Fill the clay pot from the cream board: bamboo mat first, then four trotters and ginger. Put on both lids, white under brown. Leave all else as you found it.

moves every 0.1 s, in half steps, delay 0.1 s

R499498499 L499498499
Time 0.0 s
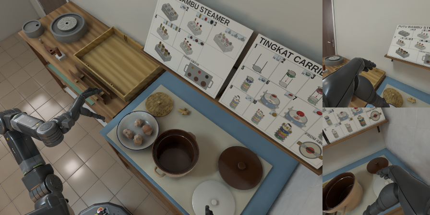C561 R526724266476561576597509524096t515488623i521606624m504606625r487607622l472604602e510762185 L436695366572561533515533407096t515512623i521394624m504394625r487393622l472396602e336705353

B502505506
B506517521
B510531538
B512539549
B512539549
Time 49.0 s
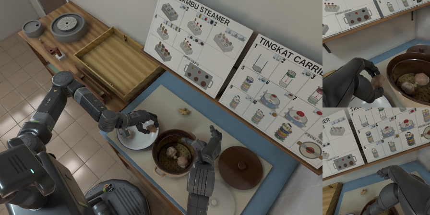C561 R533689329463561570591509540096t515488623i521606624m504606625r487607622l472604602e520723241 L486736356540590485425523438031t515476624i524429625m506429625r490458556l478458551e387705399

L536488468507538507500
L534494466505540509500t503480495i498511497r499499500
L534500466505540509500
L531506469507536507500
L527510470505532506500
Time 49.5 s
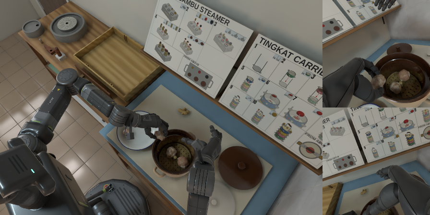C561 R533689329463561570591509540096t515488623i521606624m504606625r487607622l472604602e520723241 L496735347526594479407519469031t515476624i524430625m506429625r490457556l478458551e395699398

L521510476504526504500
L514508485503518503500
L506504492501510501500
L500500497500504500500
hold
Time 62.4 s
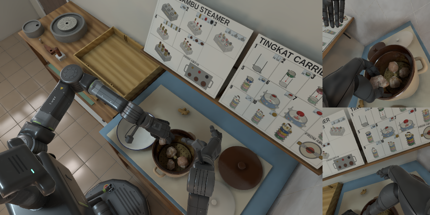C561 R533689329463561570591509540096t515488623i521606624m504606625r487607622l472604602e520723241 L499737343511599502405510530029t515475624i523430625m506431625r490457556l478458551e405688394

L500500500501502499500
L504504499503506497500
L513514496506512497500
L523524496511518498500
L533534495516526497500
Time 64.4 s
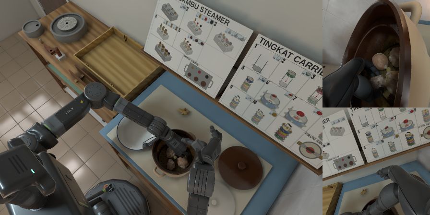C561 R533689329463561570591509540096t515488623i521606624m504606625r487607622l472604602e520723241 L520770342526594523434500575031t515476624i524430625m506430625r490457556l478458551e425705382

Lt500501500i499497500m500498500
Lt500502500i500497500m500498500
Lt500508500i500491500m500492500r500502503l501502502
Li500491500m500493500r500503504l500501503
Li500492500r500502507l500502506
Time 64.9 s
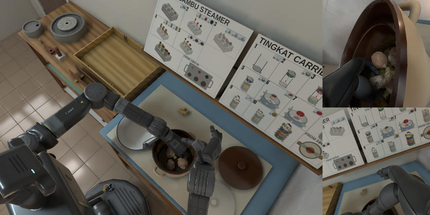C561 R533689329463561570591509540096t515488623i521606624m504606625r487607622l472604602e520723241 L519771342526594523434500575040t515480624i523425625m506425625r490457557l478459551e425705382

Lm501499500l500501504
Li501500500r500500504
Li500502500r500500502l500500502
Li500503500r500500502
L497494500t499500500
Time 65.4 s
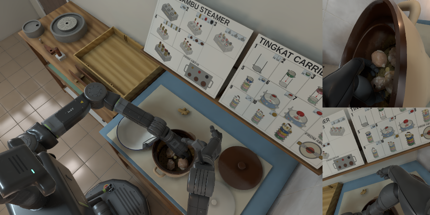C561 R533689329463561570591509540096t515488623i521606624m504606625r487607622l472604602e520723241 L519770342526594523434500575051t516485624i524419625m507420625r490460564l478461557e425705382

L497484500r500500501l501500501
L496468498
L494448497499498499500
L490430492497494500500
L479424486496488501500
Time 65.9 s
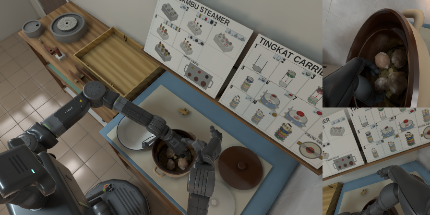C561 R533689329463561570591509540096t515488623i521606624m504606625r487607622l472604602e520723241 L519765342526594523434500575050t515485624i523420625m507420625r490460566l479461559e424702383

L476422489493482501500e482450513
L483424505492476500500e484454512
L493426525489470499500e481460512
L500436545487468501500e481472512
L507442558484466501500e484476509
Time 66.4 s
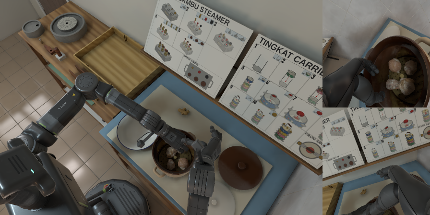C561 R533689329463561570591509540096t515488623i521606624m504606625r487607622l472604602e520723241 L515746342522595521422504562050t515485624i523420625m507420625r490460566l479461559e420691386

L511458563484466501500
L511466566487466501500
L511478566487466501500
L508484560489466499500
L506490551489470499500
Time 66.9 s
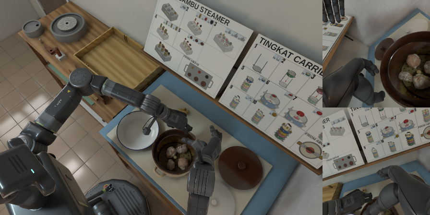C561 R533689329463561570591509540096t515488623i521606624m504606625r487607622l472604602e520723241 L518736357516598514407510535050t515485624i523420625m507420625r490460566l479461559e416687389

L503494543492476500500
L501498528494484500500
L501498516497490500500
hold
L499496501
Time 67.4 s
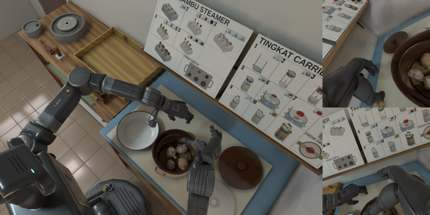C561 R533689329463561570591509540096t515488623i521606624m504606625r487607622l472604602e520723241 L520735367513599510402512515050t515485624i523420625m507420625r490460566l479461559e414688390

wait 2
L497498500
Lt500502501i500498501m499503499
Lt500509502i498490502m499516491
Lt500518501i494481500m499531473
Lt500522498i494479497m500530457
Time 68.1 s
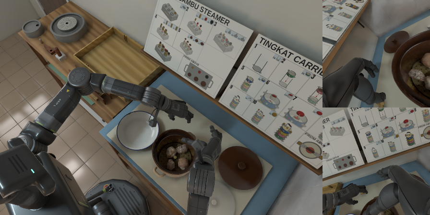C561 R533689329463561570591509540096t515488623i521606624m504606625r487607622l472604602e520723241 L520735367513599510402512515054t515492626i522413627m505432619r490460566l479461559e414688389

Lt500517497i494485496m502517465
Li497493498m501505479
Lm500501492
Lm500500496
hold
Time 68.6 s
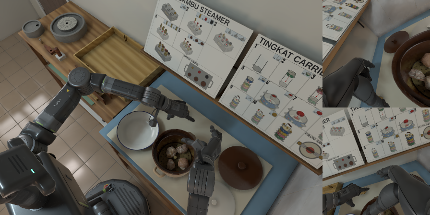C561 R533689329463561570591509540096t515488623i521606624m504606625r487607622l472604602e520723241 L520735367513599510402512515072t515512623i515394624m506457575r490460566l479461559e414688390

Lt501494502i500502501
L500498506500498500500t501488502i500507502
L503498516497492500500t500485501i499511501
L511498533494484500500t500489500i500512501
L519500551493476501500t500491499i500508499
L522508563490468501500t500490500i500509500e518502490
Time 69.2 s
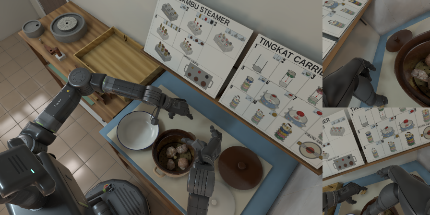C561 R533689329463561570591509540096t515488623i521606624m504606625r487607622l472604602e520723241 L521735371513599509401512509050t515497625i515407626m506457575r490460566l479461559e415688389

L523522571490464501500t500494500i500510500
L518542570490462501500t500495500i500504500
L511564566490460501500i500503500
L505582563490460501500t500497500i500503500
L501592561492462500500t500501500i500500499
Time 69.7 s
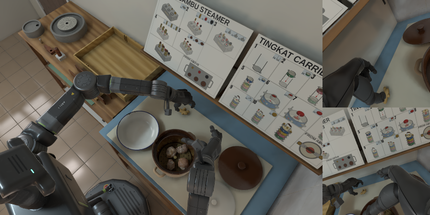C561 R533689329463561570591509540096t515488623i521606624m504606625r487607622l472604602e520723241 L526743387509600503403510477036t515487624i515417626m506457575r490460566l479461559e419692387

L500592554492466500500t500497500i500504500e519546485
L498584548492470500500t499500500i500501500e519542483
L498562534494478500500t499500500e518532484
L499538523497486500500t500501500i500499500
L498518510500492500500
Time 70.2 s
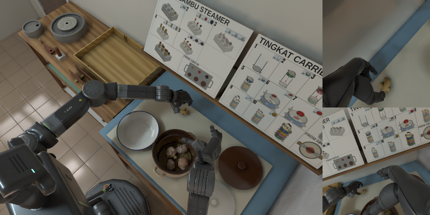C561 R533689329463561570591509539096t515488623i521606624m504606625r487607622l472604602e520723241 L527765401509600497413506451032t515486624i515421626m506457575r490460566l479461559e424703383

hold
hold
L497498500
hold
L497502500
L499512499
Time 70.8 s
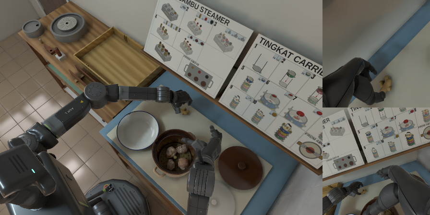C561 R533689329463561570591509540096t515488623i521606624m504606625r487607622l472604602e520723241 L527768402509600498415506448033t515486624i515420626m506457575r490460566l479461559e425704382

L499524499
L497538497499500499500
L497542497t500495500i500505500
L499536499
L497520500t500495500i500505500
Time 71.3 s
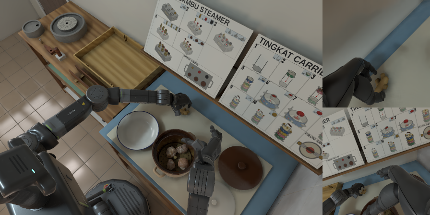C561 R533689329463561570591509540096t515488623i521606624m504606625r487607622l472604602e520723241 L527775402509600497415506448032t515486624i515421626m506457575r490460566l479461559e426709381

Lt500496500i500505500
Lt500496500
L497502500t500499500i500502500
Lt500494499i500506499m500500499r500500499
Lt501489498i501510498m500500497r500500497l500500497
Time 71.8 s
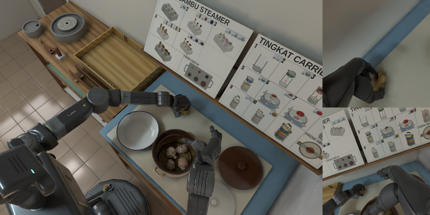C561 R533689329463561570591509540096t515488623i521606624m504606625r487607622l472604602e520723241 L527778401509600497415506448024t515481625i515428626m506457574r490460566l479461559e426711380

Lt501487498i501512498m500500497
Lt501489498i501510498m500500497r500500497
Lm500500497r500500497l501499498
Lt501489498i501509498m500500497l501499498
Lm500500497r500500497l501499498
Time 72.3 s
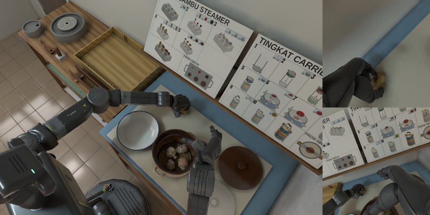C561 R533689329463561570591509540096t515488623i521606624m504606625r487607622l472604602e520723241 L527778401509600497415506448017t515477624i516433625m506457570r490460562l479460556e426711380

Lt501488498i501510498m500500497l500500498
Lm500500497r500499497l500500498
L497496503
L497488503m500500497r500499498l500499498
L496470498
